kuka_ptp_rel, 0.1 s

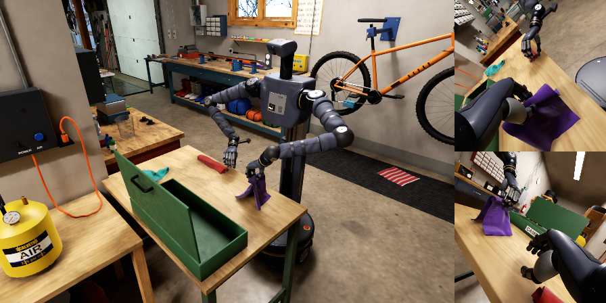R joints 54 56 -122 120 -66 -49 130, 381 -101 68, 41 44 -80, 70 41 59, 35, tips 14 21 124, 21 72 125, 4 72 125, -13 73 122, -27 75 109. L joints 74 54 -94 102 -72 50 125, 460 159 136, -1 -1 -100, 0 100 -1, 3, tips 17 -44 122, 21 -62 125, 4 -60 124, -13 -58 122, -28 -58 109. Torso joints 772. Base. Camera 1371 953 926, -59 -66 -46, -74 68 -2

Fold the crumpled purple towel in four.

R: PTP_REL {A1 0.00, A2 -0.01, A3 0.00, A4 0.03, A5 0.03, A6 -0.02, A7 -0.06}
R: GRIP(35.7)
L: PTP_REL {A1 0.60, A2 -0.12, A3 0.39, A4 0.59, A5 0.18, A6 0.30, A7 0.92}
L: GRIP(0.0)
